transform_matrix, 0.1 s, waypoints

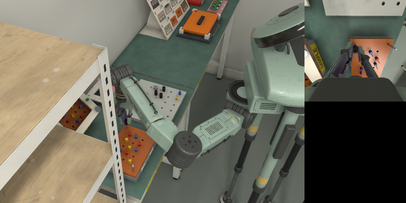R 687 2 86, 0 -1 -100, -95 32 0, 13. Base. Camera 501 899 1094, 6 -71 -71, -100 -8 0
matrix: -0.325 -0.946 -0.004 0.687 -0.946 0.325 -0.011 0.002 0.012 0.000 -1.000 0.086; gripper: 0.013
base: 0.000 0.000 0.000

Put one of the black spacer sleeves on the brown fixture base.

matrix: -0.316 -0.949 -0.005 0.687 -0.949 0.316 -0.002 0.002 0.003 0.004 -1.000 0.077; gripper: 0.000
base: 0.000 0.001 0.000
